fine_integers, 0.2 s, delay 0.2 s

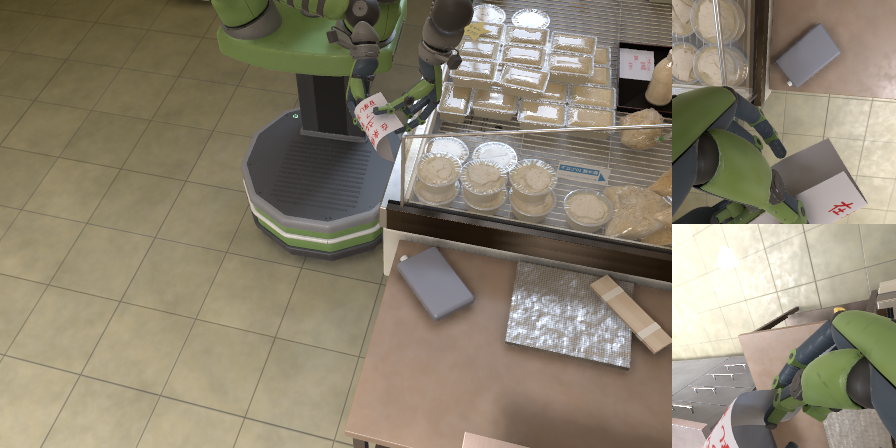R 649 326 1107, 84 51 -17, 4 -37 -93, 0, tips 17 36 146, 22 48 145, 6 35 68. L 667 364 1144, 48 -70 -53, 30 -44 85, 47, tips 16 3 144, 15 -85 144, 6 -33 81. Camera 1735 566 2183, -59 -19 -79, -23 97 -6
64947,32570,110708,-17392,6197,-9824,0,1670,3628,14556,2188,4764,14541,643,3526,6776,66656,36358,114446,20548,6403,3524,4720,1560,310,14434,1482,-8486,14373,611,-3333,8054

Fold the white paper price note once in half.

64931,32618,110770,-17094,6632,-9337,0,1664,5425,14290,1839,2827,13523,730,3538,6670,66383,36650,113882,20554,6400,3517,4736,1539,363,14412,1463,-8477,14314,614,-3335,8070
